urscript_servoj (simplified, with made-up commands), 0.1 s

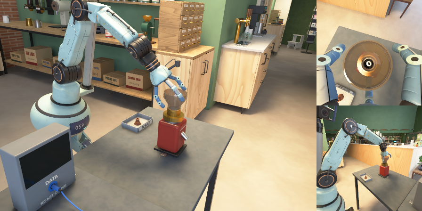R joints 7 12 93 35 33 69, 617 4 257, 59 23 -77, -6 -94 -33, 121, tips 0 -70 147, 59 33 147, -60 33 147. Torso joints 157. Base. Camera 1003 -848 626, -44 80 -40, 86 50 5
servoj([0.1160, 0.2121, 1.6244, 0.6170, 0.5676, 1.2031])
rq_move(37)
set_thumb([0.000, -0.070, 0.147])
set_index([0.059, 0.033, 0.147])
set_middle([-0.060, 0.033, 0.147])
set_torso([0.157])
set_base([0.000, 0.000, 0.0000])

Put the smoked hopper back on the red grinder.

rq_move(43)
set_thumb([0.000, -0.068, 0.147])
set_middle([-0.058, 0.033, 0.147])
